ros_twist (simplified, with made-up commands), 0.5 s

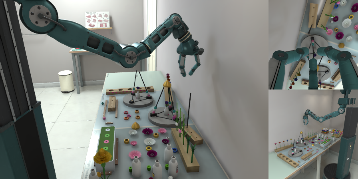R 570 348 329, 0 4 -100, -100 -4 0, 21, tips 0 -20 152, 16 9 152, -16 9 153. Base. Camera 498 -627 620, -17 92 -36, 98 17 -3

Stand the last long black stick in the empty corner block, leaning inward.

twist: {linear: {x: 0.030, y: -0.004, z: -0.006}, angular: {x: -0.08, y: 0.01, z: 0.13}}
gripper: {position: 0.021}
thumb: {thumb_x: 0.000, thumb_y: 0.000, thumb_z: 0.000}
index: {index_x: 0.000, index_y: 0.000, index_z: 0.000}
middle: {middle_x: 0.000, middle_y: 0.000, middle_z: 0.000}
cmd_vel: {linear: {x: 0.000, y: 0.000}, angular: {z: 0.000}}
